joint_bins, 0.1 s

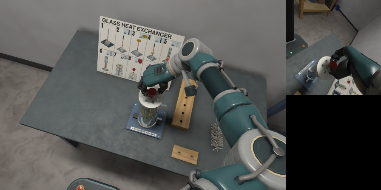R joints 80 50 -98 75 126 -71 -92, 530 -202 313, -1 -1 -100, -27 96 0, 22, tips 16 28 124, 23 64 125, 5 67 125, -10 41 57, -22 41 52. Torso joints 891. Base. Camera 205 -235 918, 45 9 -89, 28 -96 4

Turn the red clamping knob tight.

134 139 118 146 120 159 165 19 128 128 128 128 128 128 128 128 128 128 128 128 128 128 128 128 128 128 128
